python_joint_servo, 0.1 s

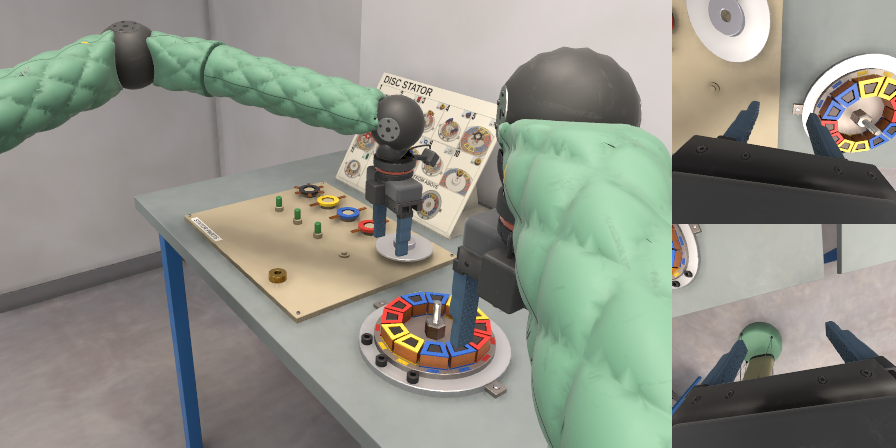R joints 108 76 -85 121 -75 106 -132, 586 -430 1124, 0 0 -100, 0 -100 0, 110. L joints 103 27 -105 88 102 -81 49, 855 43 959, 0 0 -100, -17 -99 0, 66. Torso joints 582. Camera 245 -657 1437, 52 73 -44, 82 -57 2
right.servo_j([1.879, 1.320, -1.480, 2.118, -1.302, 1.857, -2.301])
right.gripper.move(0.110)
left.servo_j([1.805, 0.465, -1.831, 1.537, 1.781, -1.416, 0.861])
left.gripper.move(0.066)
torso.move(0.582)

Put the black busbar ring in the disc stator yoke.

right.servo_j([1.878, 1.320, -1.480, 2.118, -1.303, 1.856, -2.302])
left.servo_j([1.798, 0.547, -1.830, 1.525, 1.768, -1.432, 0.800])
